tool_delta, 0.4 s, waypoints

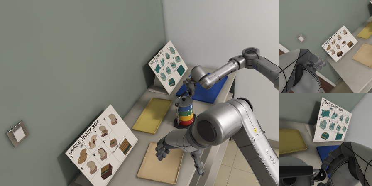R 187 996 1377, 0 100 0, -16 0 99, 29, tips 15 29 134, 26 74 135, 7 74 135, -11 43 71. L 36 602 504, 0 100 1, 78 0 -63, 104, tips 9 10 133, 25 -112 135, 6 -113 135, -11 -113 131. Base. Camera 1995, -9 56 82, 99 15 0

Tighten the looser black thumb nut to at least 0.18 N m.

R505501500501500473501t499499500i500500501m500499501r500500501 L500500500500500500500 B500500500
